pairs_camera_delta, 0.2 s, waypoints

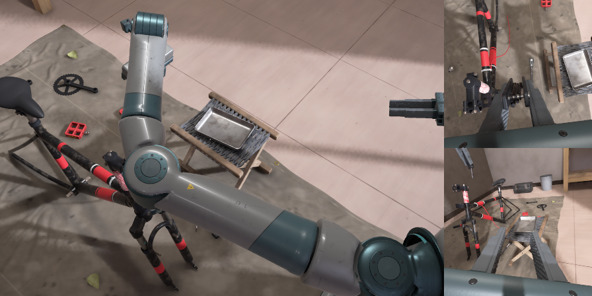R 527 -123 1335, -94 -4 34, 31 -53 79, 45. L -202 -139 1166, -18 45 87, 64 -62 45, 28. Camera 1596, 1 -58 -81

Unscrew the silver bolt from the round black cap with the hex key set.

R: position x=+0 y=+0 z=+0 | L: position x=-30 y=+17 z=-10 rotation rx=+0.0 ry=-0.2 rz=-0.2 grip=-28
